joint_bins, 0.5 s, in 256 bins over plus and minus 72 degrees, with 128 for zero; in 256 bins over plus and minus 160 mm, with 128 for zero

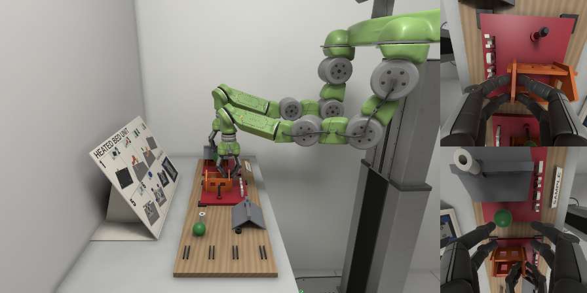R joints 4 1 78 30 126 140 -56, 558 -234 155, 0 0 -100, -100 3 0, 59, tips 18 -38 147, 18 37 147, -18 38 147, -18 -38 147. L joints -30 18 54 30 45 -126 -106, 536 -72 97, -1 -1 -100, 100 -1 -1, 12, tips 18 15 146, 18 -13 146, -18 -14 146, -18 13 146. Torso joints 801. Base. Camera 596 978 582, -2 -94 -33, -100 2 -1

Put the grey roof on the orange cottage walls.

128 128 128 128 128 128 128 120 128 128 128 128 128 128 128 128 128 128 128 128 131 120 146 127 138 113 135 34 128 128 128 128 128 128 128 128 128 128 128 128 128 128 128 128
